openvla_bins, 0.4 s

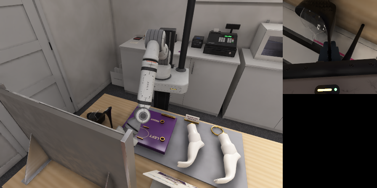R -131 274 659, -60 79 -10, 79 61 4, 6. Base. Camera 702, -2 -81 -59

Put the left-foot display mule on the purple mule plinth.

132 108 117 128 128 128 1 128 128 128
